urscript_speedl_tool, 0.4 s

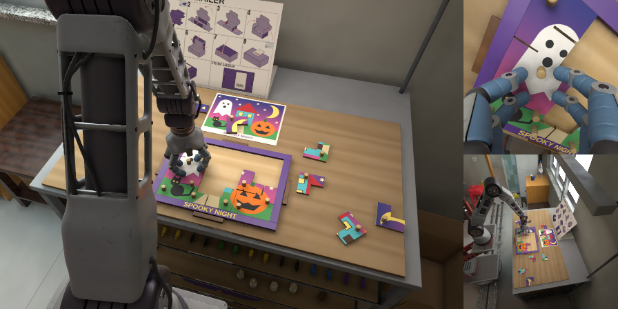R -122 755 570, 1 100 1, 95 -1 32, 31, tips 19 -23 146, 18 24 146, -18 22 146, -18 -23 146. Base. Camera 1677, -1 78 63, 100 1 0

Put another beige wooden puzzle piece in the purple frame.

speedl(in_tool([0.000, 0.000, -0.032, 0.00, 0.00, 0.00]), a=5)
rq_move(191)
set_thumb([0.000, 0.000, 0.000])
set_index([0.000, 0.000, 0.000])
set_middle([0.000, 0.000, 0.000])
set_ring([0.000, -0.003, 0.003])
set_base([0.000, 0.000, 0.000])
